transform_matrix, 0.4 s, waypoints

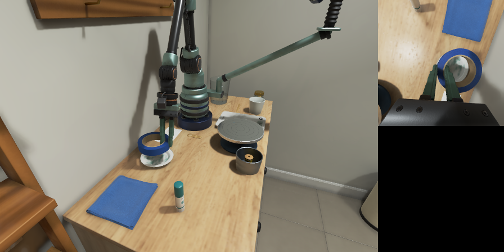R 321 22 888, 24 2 -97, 20 -98 3, 17. Camera 795 317 1268, -79 -35 -50, -39 92 -2
matrix: 0.950 0.195 0.242 0.321 0.197 -0.980 0.016 0.022 0.240 0.032 -0.970 0.888; gripper: 0.017

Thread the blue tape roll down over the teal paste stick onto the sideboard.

matrix: 0.926 0.294 0.236 0.380 0.293 -0.955 0.040 0.066 0.237 0.032 -0.971 0.939; gripper: 0.013
